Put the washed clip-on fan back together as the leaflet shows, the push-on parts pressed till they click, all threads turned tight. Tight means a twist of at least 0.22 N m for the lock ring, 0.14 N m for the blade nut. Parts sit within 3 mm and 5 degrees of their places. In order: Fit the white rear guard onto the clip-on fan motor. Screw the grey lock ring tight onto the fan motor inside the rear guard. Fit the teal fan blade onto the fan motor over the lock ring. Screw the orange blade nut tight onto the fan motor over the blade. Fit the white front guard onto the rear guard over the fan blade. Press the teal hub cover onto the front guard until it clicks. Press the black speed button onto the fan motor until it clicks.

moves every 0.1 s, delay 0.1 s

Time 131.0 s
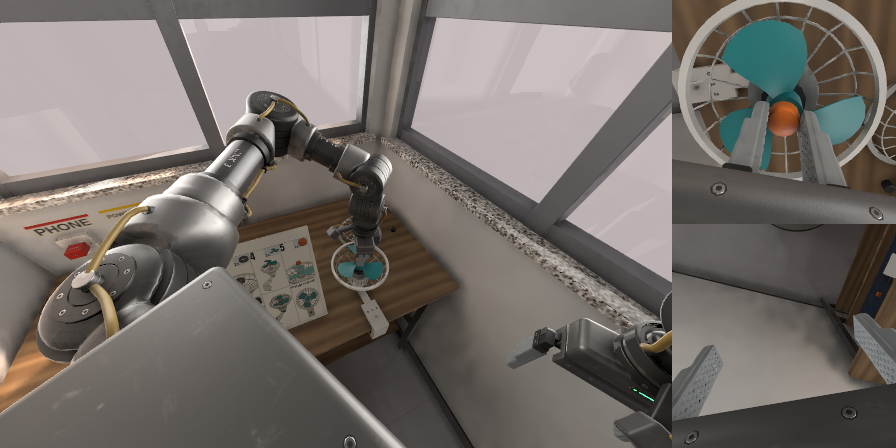C545 R578599262500600500423500564110e623503228 L519643352500600500507500600026e467547367 E540545

L501500497499555500500
L501500497499555500500e503494499
L500500497499556500500
L500500496499555500500
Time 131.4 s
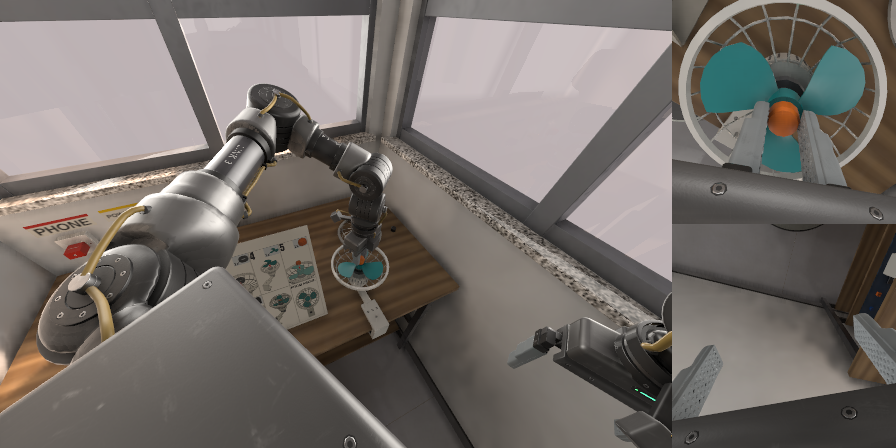C545 R578599262500600500423500564110e623503227 L519643352500600501574500567026e468544366 E540545

L500500496499556500500e502493499
L500500496499556500500e502492499
L499500495499556500500e504493498
L499500495499555500500
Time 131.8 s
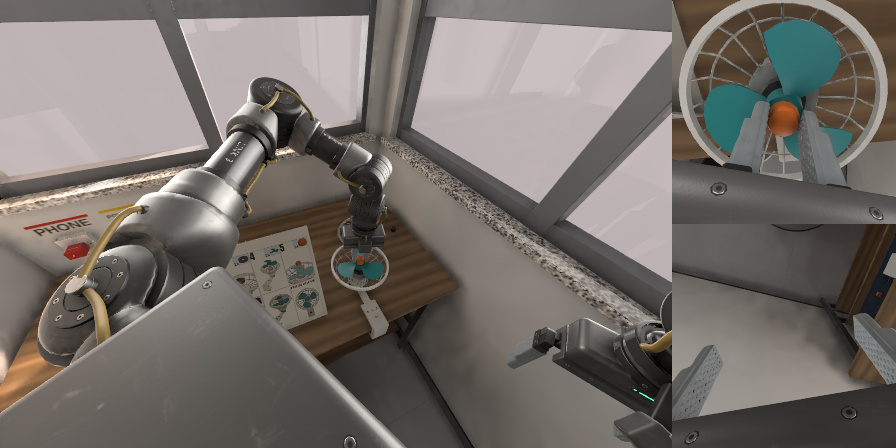C545 R578599262500600500423500564110e623503228 L519643352500600501600500496026e469542366 E540545

L498500495499555501500
L498500495499555501500
L498500496499555501500e498501501
L497500496499555501500e498503501
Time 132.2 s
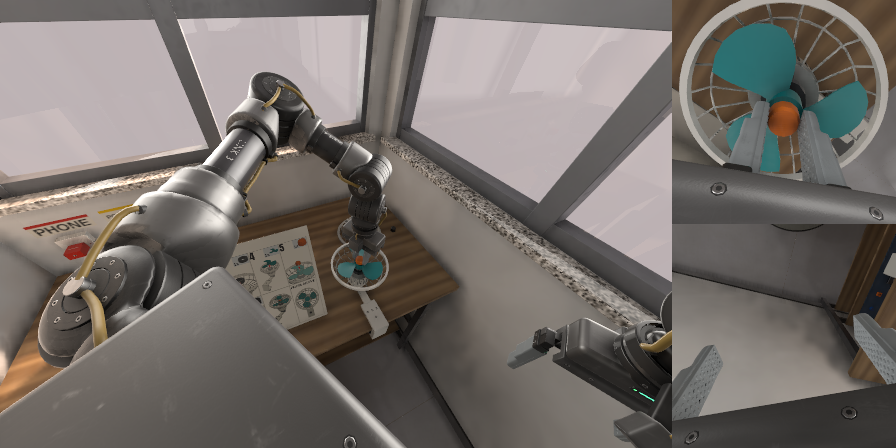C545 R578599262500600500423500564110e623503228 L520643352501600501570500428026e470540365 E540545

L497500496499555501500
L497500497499555501500
L497500497500556501500
L496500497500555501500e498503501
